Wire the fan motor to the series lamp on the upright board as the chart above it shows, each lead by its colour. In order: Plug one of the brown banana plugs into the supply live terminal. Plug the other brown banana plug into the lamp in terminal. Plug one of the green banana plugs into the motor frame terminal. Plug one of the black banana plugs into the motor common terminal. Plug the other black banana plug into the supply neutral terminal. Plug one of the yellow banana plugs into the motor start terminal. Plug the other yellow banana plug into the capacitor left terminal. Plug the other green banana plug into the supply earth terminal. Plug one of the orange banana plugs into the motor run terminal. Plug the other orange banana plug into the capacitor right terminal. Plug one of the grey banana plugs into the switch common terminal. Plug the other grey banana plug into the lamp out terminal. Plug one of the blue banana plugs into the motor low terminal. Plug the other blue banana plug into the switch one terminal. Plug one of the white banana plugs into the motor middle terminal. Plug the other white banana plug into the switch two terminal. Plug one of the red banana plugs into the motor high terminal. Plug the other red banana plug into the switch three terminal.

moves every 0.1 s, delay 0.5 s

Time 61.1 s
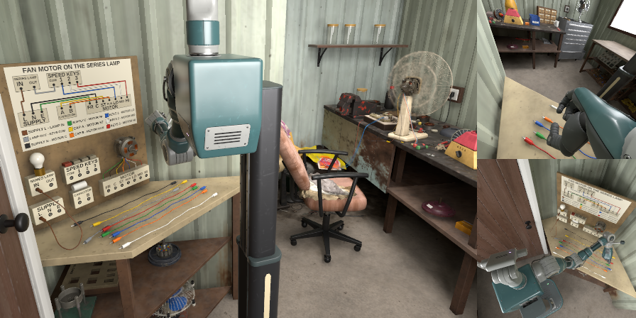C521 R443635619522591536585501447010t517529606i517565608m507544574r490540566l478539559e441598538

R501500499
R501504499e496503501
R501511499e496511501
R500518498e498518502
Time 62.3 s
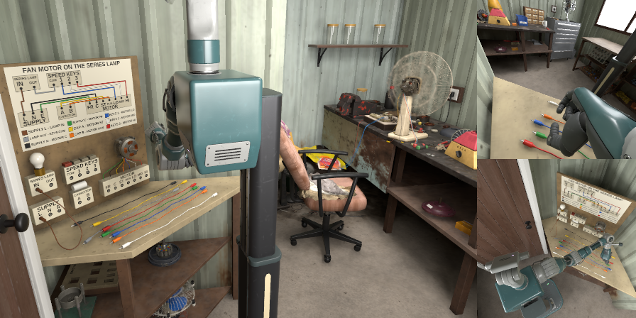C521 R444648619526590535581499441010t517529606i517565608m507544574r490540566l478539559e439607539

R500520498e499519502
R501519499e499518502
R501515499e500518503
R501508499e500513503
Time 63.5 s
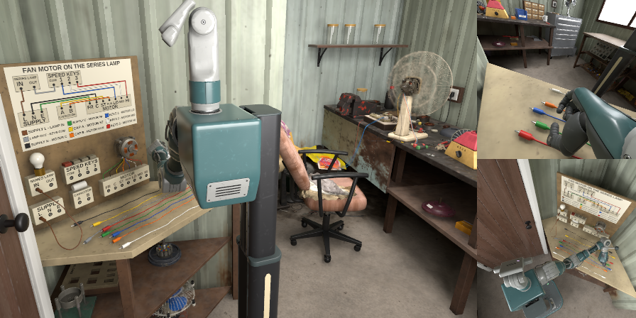C521 R444667619526590535581499441010t517529606i517565608m507544574r490540566l478539559e439629539

R505522508e497489511
R504519505
R503514502
R502509500
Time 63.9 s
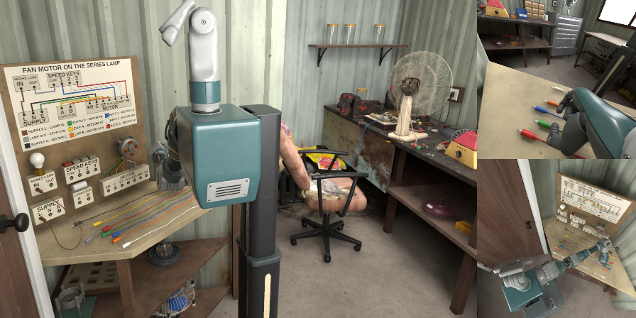C521 R445672621526590535581499441010t517529606i517565608m507544574r490540566l478539559e436628540

R501504499
hold
hold
Rt500503500i500497500
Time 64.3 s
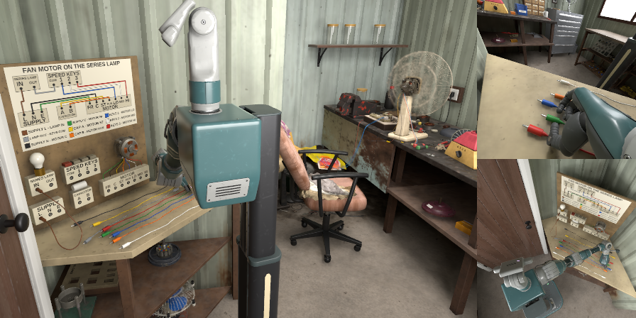C521 R446680624526590536580500441010t517529606i517565608m507544574r490540566l478539559e436625543

Rt500505500i501495500
hold
Ri501495500
Ri500495500
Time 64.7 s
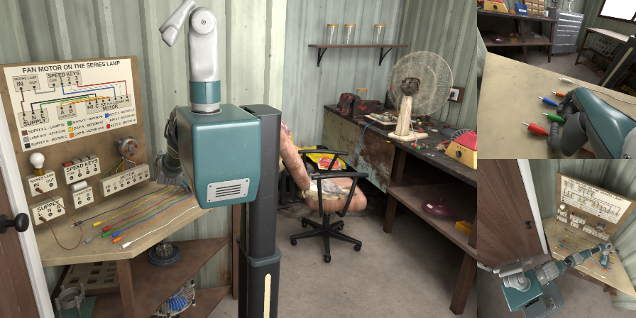C521 R447682624526590536581501441010t517529606i518565608m507544574r490540566l478539559e436624544

Ri500495500
Rt500499499i500499499
Rt500504498i501495498m500500498r500500499l501500499
Rt501508496i502492496m500500497r500500497l501500497
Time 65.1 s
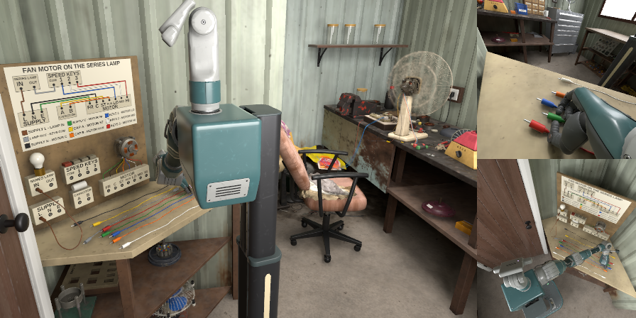C521 R446682624526590536581501441004t518533606i518561608m507544574r490540566l478539559e436624544

Rt501510496i502491496m500500497
Rm500500497r500500497l501500497
Ri501492496m500500497r500500497l501500498
Rm500500497l501500498
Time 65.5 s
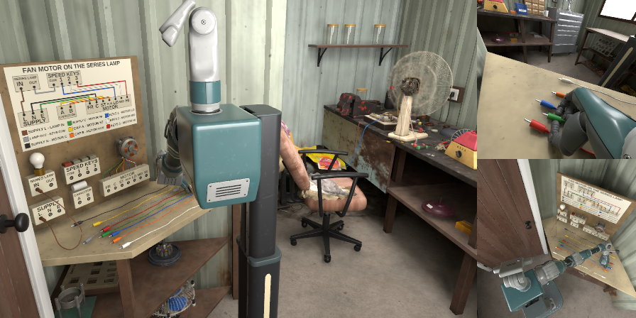C521 R447682624526590536581501441003t518533606i519558607m507544574r490540566l478539559e436624544

Ri500491496m500500497r500500497l500500498
hold
Rt500509496m500500497r500501497l500500498
hold
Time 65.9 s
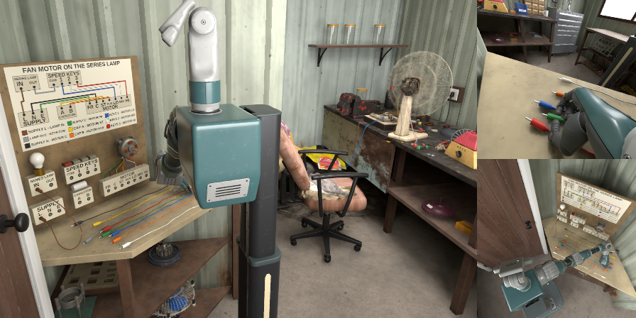C521 R446682624526590536581501441000t518535606i520556607m507544570r490540562l479539556e436624544

Ri502491495m500500497l500501498
R500498498
R499487495500499500500m500501498r500501499l500501499
R497474493500497501500t501508496i501492496l500501499
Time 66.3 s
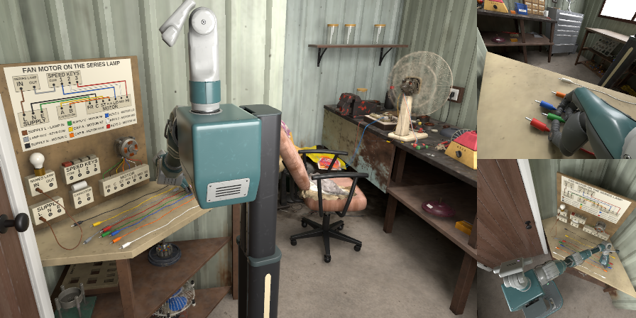C521 R447682624526590536581501441000t518535606i519556608m507544567r490540559l479539554e436624544

R493463488499490503500t501505498i501495498e493514478
R489458483499484505500t501507497i501493497r499501499l500501500e484515468
R481465476499480507500t501508496i501492496l500501500e474512459
R473477471498477507500t501509496i501491495r499501499e473509455
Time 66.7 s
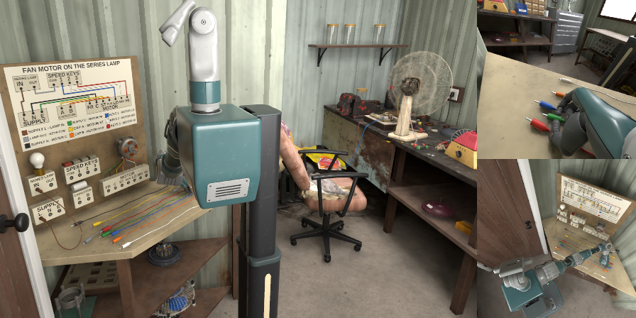C521 R446681624525590536581501441000t517535606i519556608m507544563r490541557l479540552e436624544

R466487466498476507500t501510495e481510455
R462493464499476507500i502491495e490511457
R459497464499477507500r500501500e495510460
R458499464498479507500t501508496i502492496e497507463
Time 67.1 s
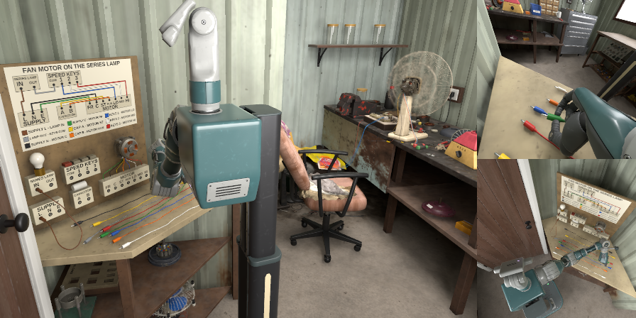C521 R442666619514591538589505456001t517535606i519556608m507545562r490542556l478541551e433631533

R458501464498479507500t501505497i501495497
R459502464498479507500t501504498i500495498
R458502465499479507500
R457502467499479508500m500500501
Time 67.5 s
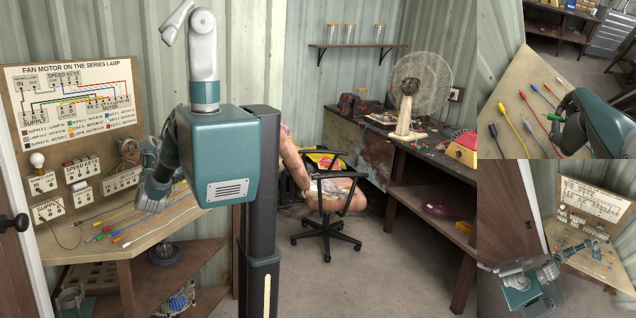C521 R426661604490593536598515489001t517535606i519556608m507545562r489542556l478542551e425636513

R456503469498478508500e504502479
R456504472498477508500e509505488
R457507481498476508500t500505498i501495497e508504496
R459508491498476508500t500507497i501493496e503502505
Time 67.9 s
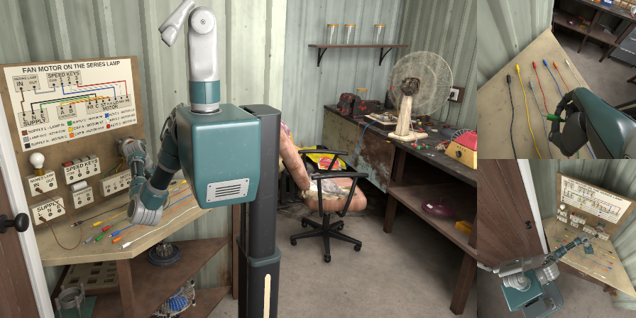C521 R404661586468591526594526524001t518534606i519556608m507545562r490543556l478542551e424638493

R463510506498478508500t501508497
R468510518499482507500t501509496i501492495m500500499
R474507521499488505500i502491495
R481503517499494503500t501510495i502490494
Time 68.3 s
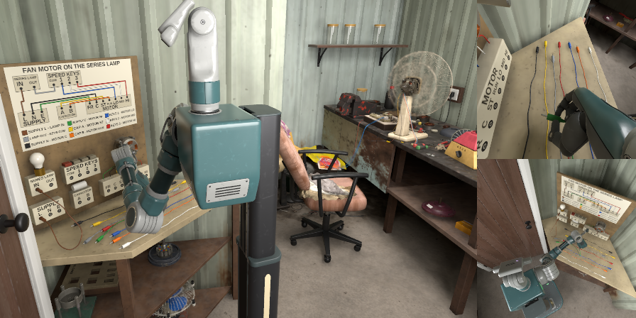C521 R386663575453588512580536549001t518534606i519556609m507545563r490543556l478542551e426639486

R490500509500498501500
R498499503t501509496i502491495
Rt501506497i501494497
Rt501505498i501495498
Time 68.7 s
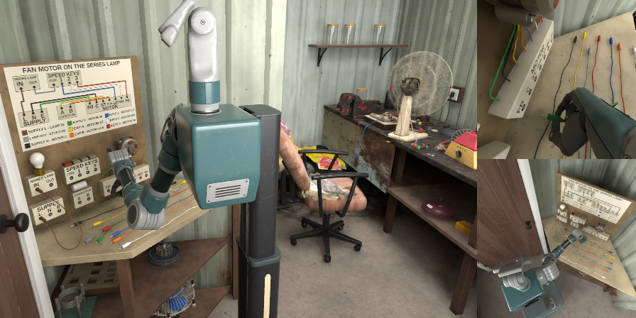C521 R370667577444582494558544569001t517535606i518556608m507545563r490543556l478542551e426639492

Rm500500501
Ri501495497
hold
hold
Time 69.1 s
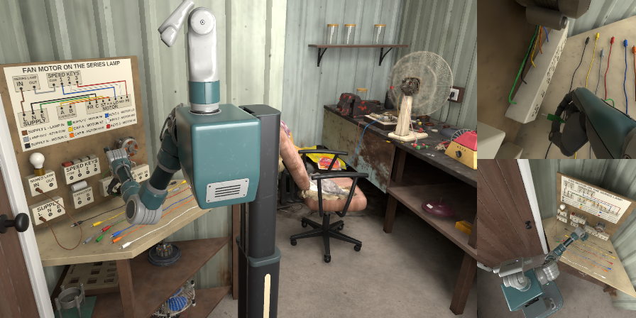C521 R365667580443582492555545571001t517535606i519556608m507545562r490543556l478542551e423638497

hold
hold
hold
hold
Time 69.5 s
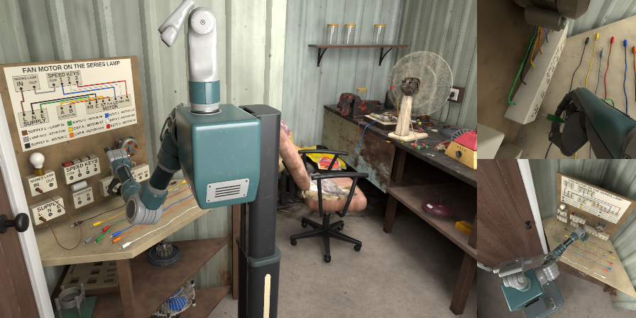C521 R365667581443582492555545570001t517535607i519556609m507545563r490543556l478542551e423638497

hold
R499498503501499502500
R496497506
R496498506500499501500
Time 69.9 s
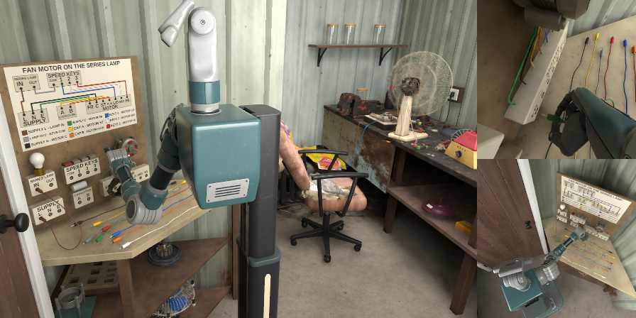C521 R365667581443582492555545570001t517535607i518556608m507545563r490543556l478542551e423638497

R497499503
R498499501
R498498501
hold
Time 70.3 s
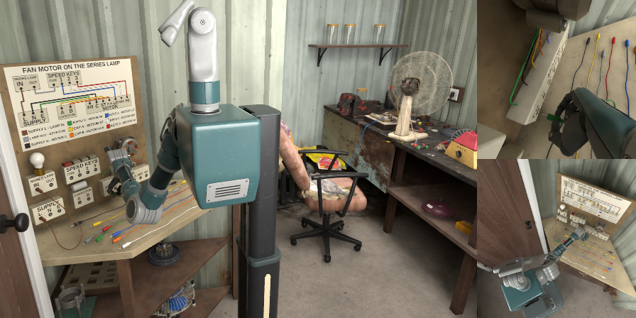C521 R365667582442581492553545571001t517535607i518556608m507545563r490543556l478542551e423638497

hold
Ri501494497
Rt501507497i502493496
Rt501508496i502492495
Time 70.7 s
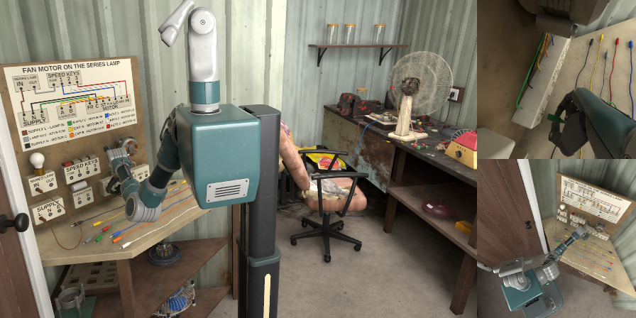C521 R363667583441581492553546571001t517535606i518556608m507545563r490543556l478542551e422637499

Rt501509496i501491495m500500499
Rt501510495i501490494
Rt502509496i502491495
Rt502510495i502490494
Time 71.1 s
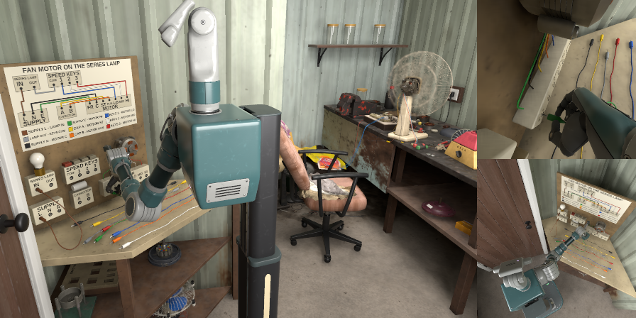C521 R363667583441581492553546571001t517535606i518556608m507545563r490543556l478542551e422637499

hold
hold
Rt501509496i502491495
Rt501510495i502490494
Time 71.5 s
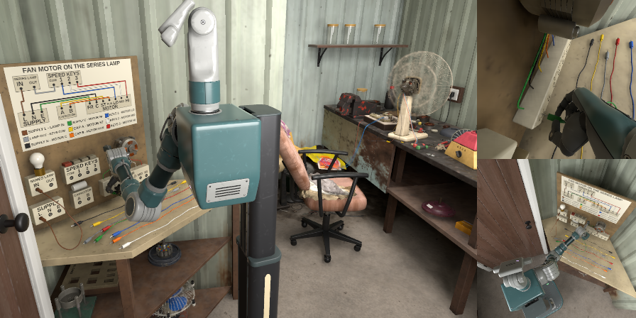C521 R363667583441581492553546571001t517535606i518556608m507545563r490543556l478542551e422637499

hold
hold
hold
R500500501
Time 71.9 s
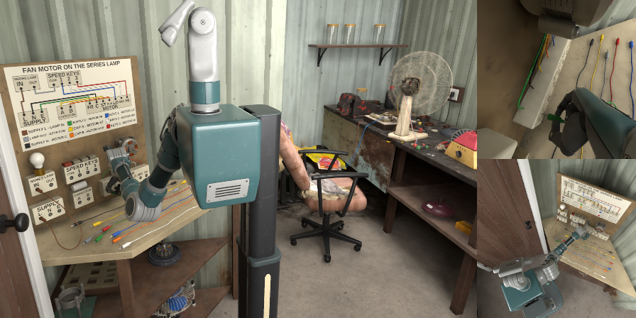C521 R363667583441581492553546571001t517535606i518556608m507545562r490543556l478542551e422637499

R498500501t503516491i504484490m500500501r500500501l501500501
R497499502t504524484i505477482
R495498503t505526482i506476480
R494498503r500500499
R494499502l500500499
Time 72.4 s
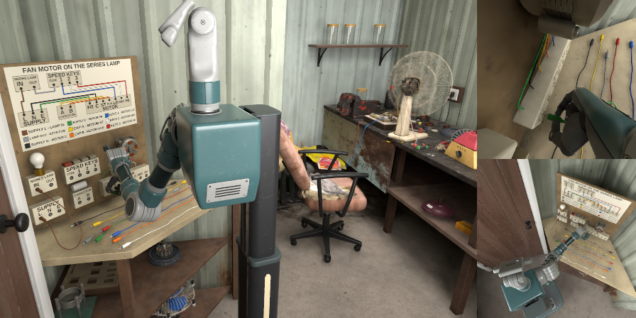C521 R363667583441581492553546571001t517535606i518556608m507545562r490543556l478542551e422637499

R493497503501500501500i506475479m500500499
R491497503
R490497503
R489497504
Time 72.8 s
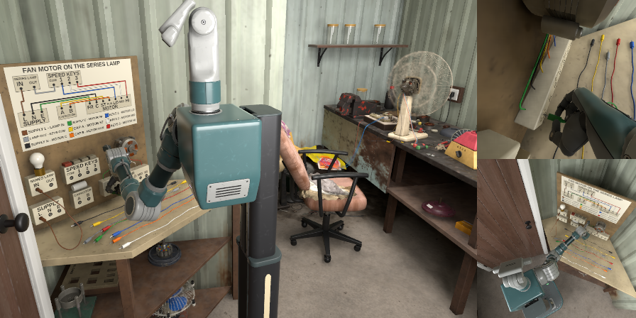C521 R362667584441581492553546571000t517536606i519556609m507545563r490543557l478542552e421636500

R491497503
hold
hold
hold
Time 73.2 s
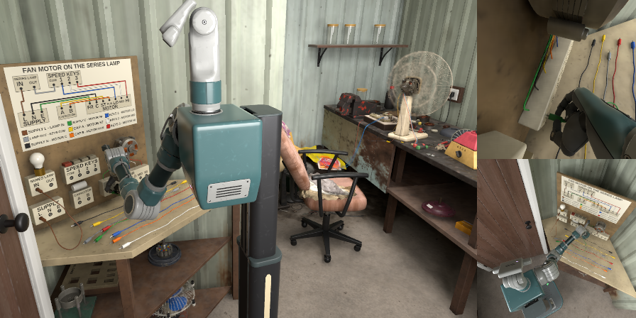C521 R360667584441581492553546571000t515537605i518557609m507545563r490543556l478542551e420635501

R497498500t503514492i503485491
R500498499t500499500i500499500
R501498499i500501500
Rt500498500i500501500
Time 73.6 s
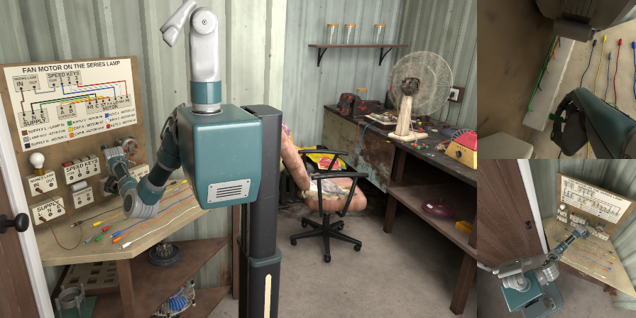C521 R359667585441581492553546571000t515537605i518557609m507545562r490543556l478542551e419635502

R500500498t500498500i500502500
Rt500497500i500502499
Rt501494502i499507499m500499504r500499502l500499503
Rt502496501i499507499m500499506r500498506
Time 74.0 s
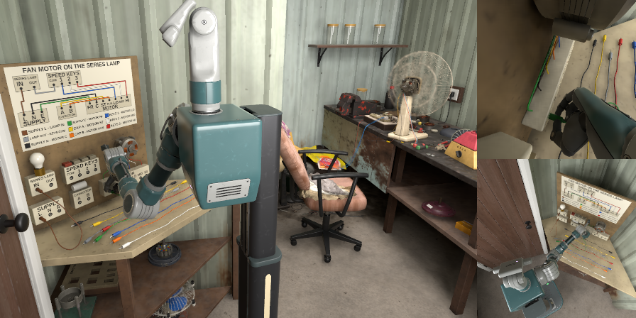C521 R360666585441580493553546571000t515536606i518558609m507545562r490543556l478542551e420635501

Ri499504499m500500507r500499505l501498506
R503498499i500500499m500500506l500499503
R511490497t501500500i500498500m500500506r500500502l500500503
R522482494r500500502l500500502
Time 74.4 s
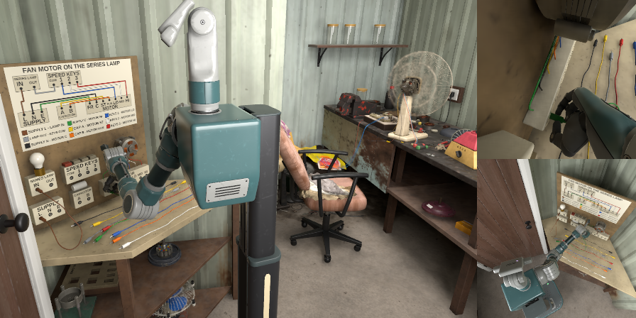C521 R359666585441580492553546572004t515534606i518560609m507545562r490543556l478542551e420635501

R536479492500501499500r500500502
R546481495501502498500r500500502e518510496
R548487512502503497500l501500501
R545494531503505495500t500497500i500503500r500500502
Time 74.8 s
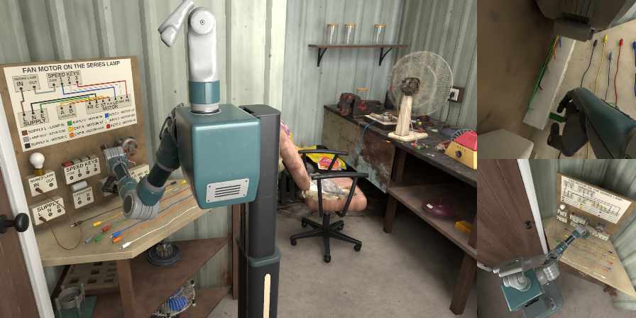C521 R359666585441580492553546572011t517530607i517566608m507544570r490541562l478540556e420636501

R541498543504506494500t499491501i499508500r500499501
R539500545504505494500t499488501i499511499r500499501l500499501
R538499545504505495500t498491501i499509500
R537499546505506495500t499496499e513496534
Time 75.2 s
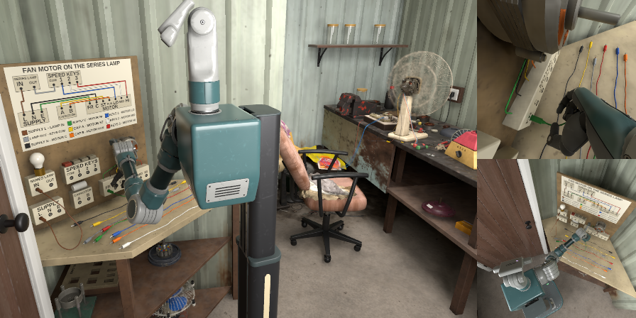C521 R373658583442581494554544571010t517530607i517565608m507544574r490541564l478540558e425639498

R536501546505507494500e514494534
R536502546505507493500e513492533
R535503546506508493500e512491532
R533506543507509492500
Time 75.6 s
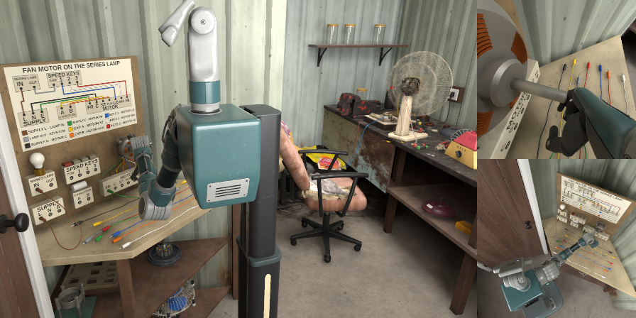C521 R391658599448586502563536569021t517522607i517572608m507544574r490540566l479539559e430640508

R525511532508511489500
R515516519509512488500
R506519507508510490500
R501519500505507494500
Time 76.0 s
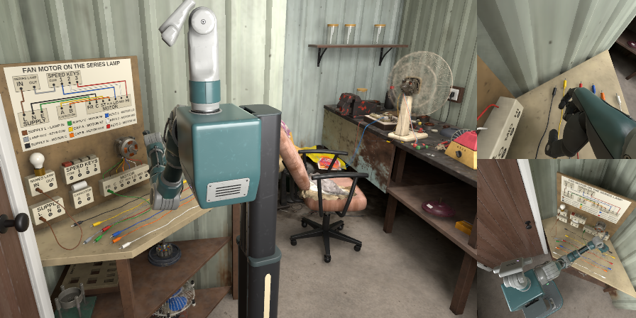C521 R407658620457589512572526565027t516518607i516577608m507544574r490540566l478539560e436637522

R500512498503503497500
R500504499501501499500
R501500499
hold
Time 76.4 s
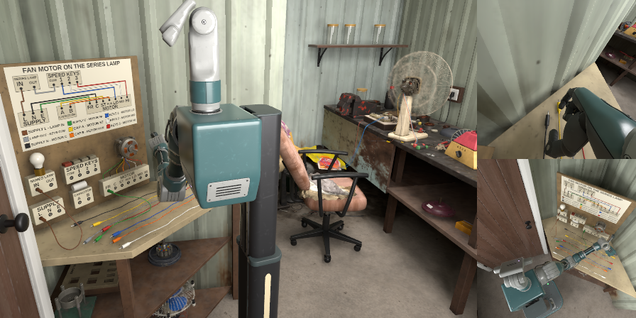C521 R418663636473592528583508555027t516518606i516577608m507544574r490540566l478539560e439635531

hold
hold
R499507502
R497516506500499500500
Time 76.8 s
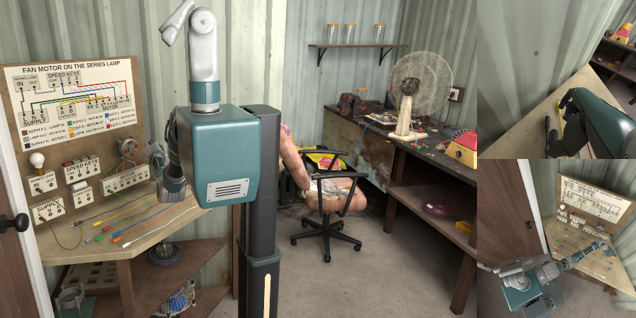C521 R419669637481592534587500550027t516518606i516577608m507544574r490540566l478539560e439635530

R497523507500498500500
R498524505
R499520503
R499513501
R497506501
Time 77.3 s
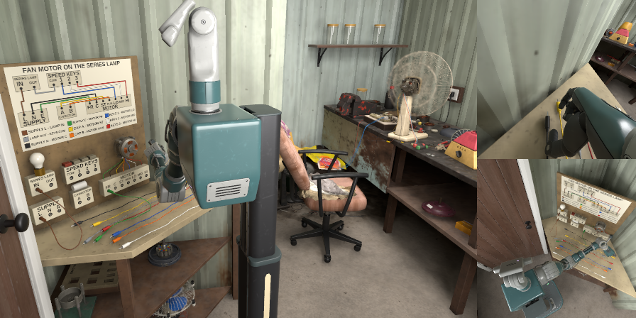C521 R419670637480592534587500550027t516518606i516577608m507544574r490540566l478539560e439635530

R495501502
R493499504
R492499505
R492499504
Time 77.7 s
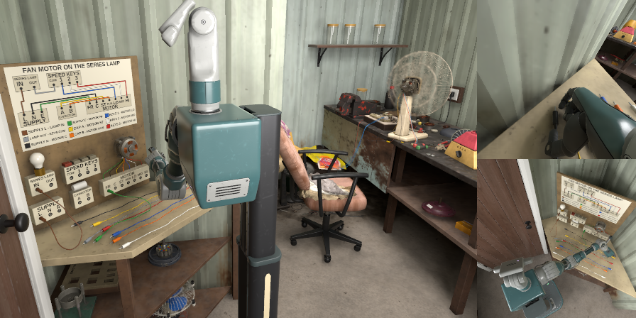C521 R417681640480592533586500551027t516518606i516577608m507544574r490540566l478539560e439633533

R493499503
R496499501
R499498499
R503491497501502502500i500499500
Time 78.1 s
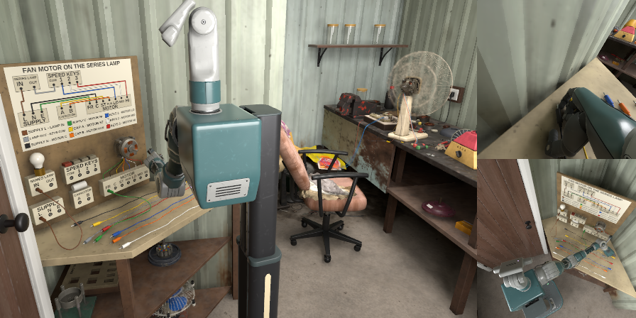C521 R415682641480592533586500551027t516518606i516577608m507544574r490540566l478539560e438632535

R506484494501506504500
R509481490501510507500
R510483488501512508500
R508490491500508505500
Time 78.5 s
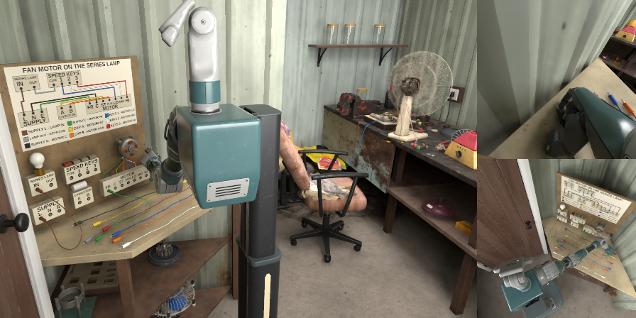C521 R412682643480592533586500551027t516518606i516577608m507544574r490540566l478539560e436629537

hold
hold
hold
R500503503501502500500
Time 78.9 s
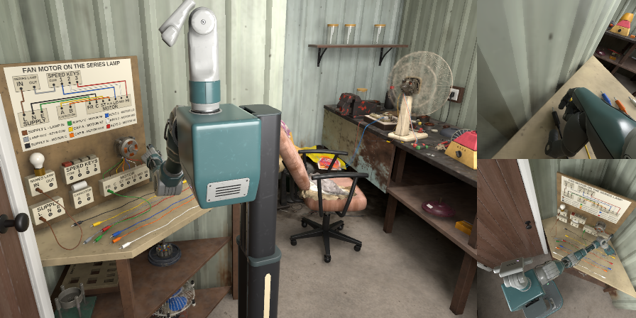C521 R414676641477591536590505544027t516518606i516576608m507544574r490540566l478539560e435631534

R499508505501504500500
R499512506501503501500
R499514505501502501500
R500512503501502500500
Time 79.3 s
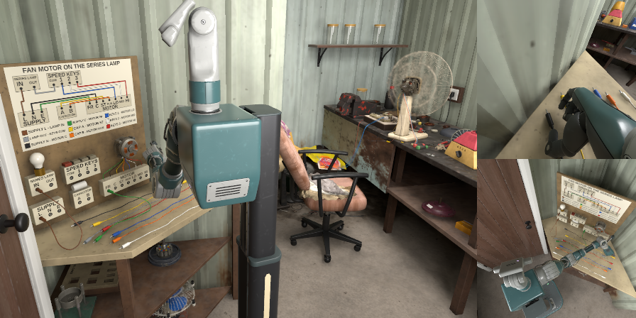C521 R416674639476590538592509537027t516518606i516576608m507544574r490540566l478539560e435632532

R501508500
hold
Ri500501500
Rt501503500i500497500
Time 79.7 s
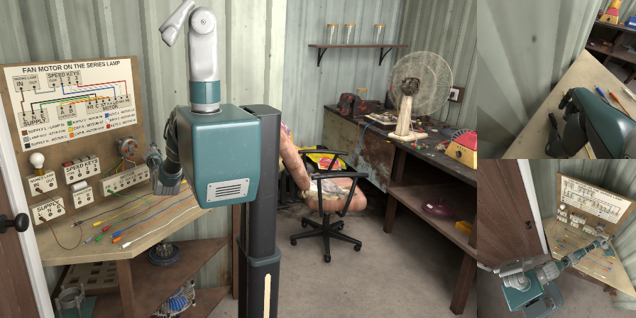C521 R415677641477589539594509534027t516518606i516576608m507544574r490540566l478539560e434630535

Rt501505500i500495500
hold
Ri501495500
Ri500495500
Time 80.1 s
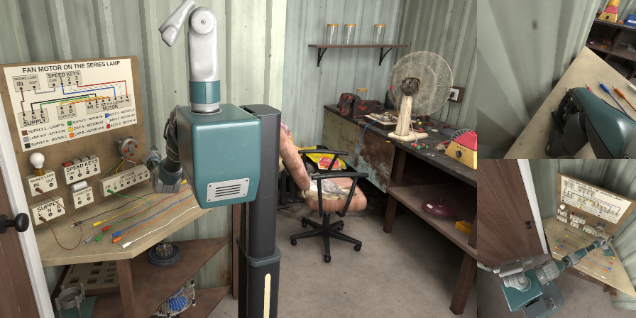C521 R415681642478589541594509532027t516518606i516576608m507544574r490540566l478539560e434629536

Rt500501500i500495500
Rt501503500i501495500
Rt501504500i501495500
Rt501504500i501495500
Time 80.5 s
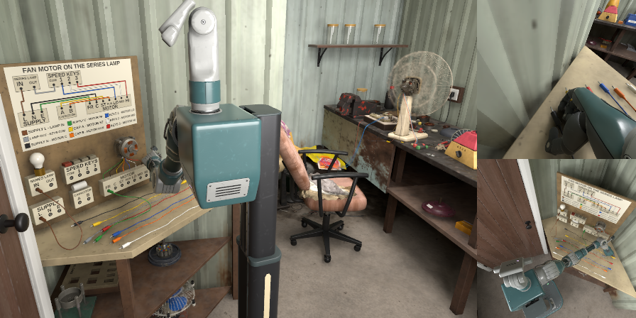C521 R415681642478589540594509532021t516522606i517571608m507544574r490540566l478539560e434629536

Rt500504500i500495500
Rt500504500i500495500
Rt500502500i500495500
Rt500498500i501495500
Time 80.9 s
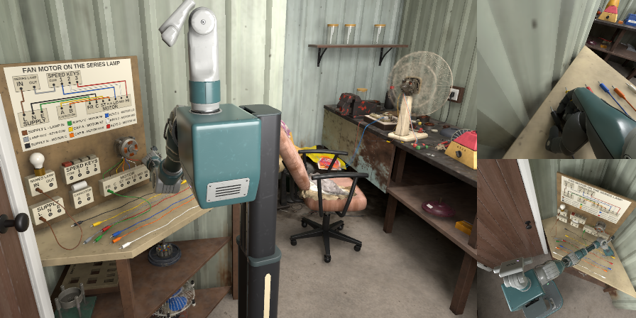C521 R415681642478589540594509532015t517525607i518565608m507544574r490540566l478539560e434629536

Rt500502499i500497499
Rt500508497i501494496m500500497r500500498l501501498
Rt501513495i502491494r500500497
Rt501512495i502490494m500500497l501500497
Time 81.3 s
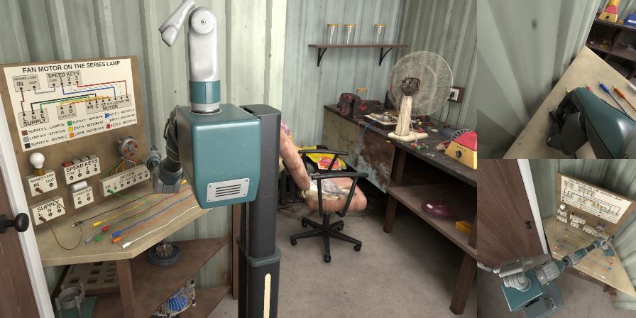C521 R415681642478589540594509532008t517529607i518560608m507544574r490540566l478539560e434629536

Rt501512495m500500497r500500497l501500497
Ri502489494m500500497r500500497
Rt501512494m500500497r500500497l500500498
Ri502488494m500500497r500500497l500500498
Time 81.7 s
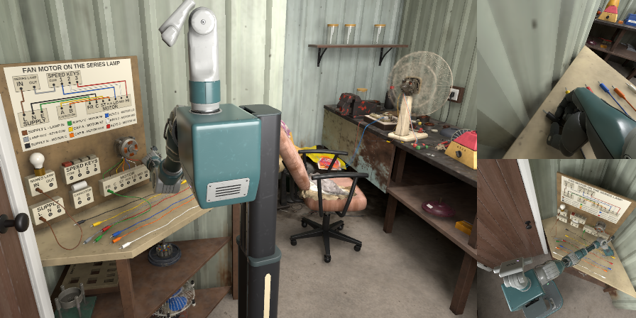C521 R415681642478589540594509532004t517531606i519555607m507544573r490540565l479539559e434629536

hold
Rm500500497r500501497l500501498
hold
Rt502512493i500488492m500500497l500501498
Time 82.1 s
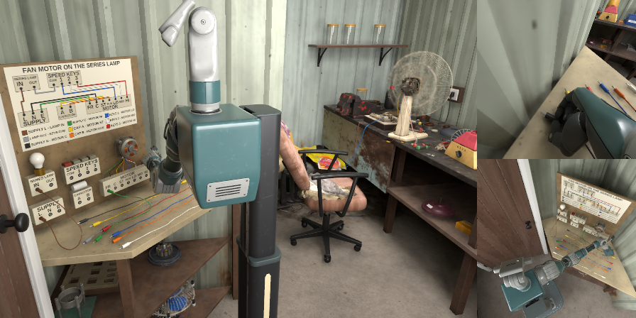C521 R415681642478589540594509532001t517533607i519555607m507544569r490540562l479539555e434629536

R501494497
R503482492500499501500t501511494i500489493m500501498r500501499l500501499
R505470486501496504500
R507462478501491509500t501510494
